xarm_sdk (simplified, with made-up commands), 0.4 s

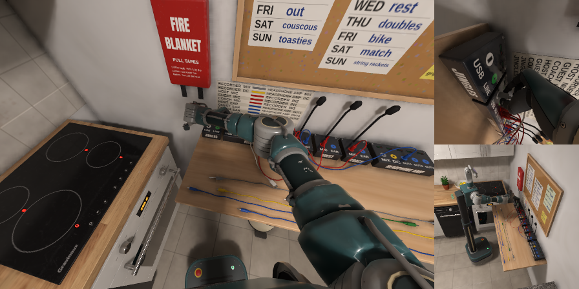R 664 -136 987, -25 -72 -65, 96 -27 -7, 3, tips 15 34 124, 16 60 125, 6 44 67, -9 40 60, -21 39 54. Base. Head -7 52. Camera 130 -11 1537, 61 -7 -79, -12 -99 0
arm.set_servo_cartesian([664.1, -135.5, 986.7, -174.2, 49.3, 78.4])
arm.set_gripper_position(28)
arm.move_thumb(15.1, 33.7, 123.8)
arm.move_index(15.9, 59.5, 125.2)
arm.move_middle(6.2, 44.2, 67.4)
arm.move_ring(-9.4, 40.1, 59.7)
arm.move_little(-20.7, 39.4, 54.4)
base.move(0.0, 0.0, 0.0)
head.move(-6.9, 51.6)

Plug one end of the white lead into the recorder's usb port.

arm.set_servo_cartesian([662.9, -134.6, 986.0, -179.9, 50.0, 74.1])
arm.set_gripper_position(0)
arm.move_thumb(16.7, 45.7, 119.6)
arm.move_index(18.4, 46.3, 120.1)
arm.move_middle(6.2, 44.3, 63.0)
arm.move_ring(-10.4, 40.6, 57.0)
arm.move_little(-20.9, 40.5, 51.3)
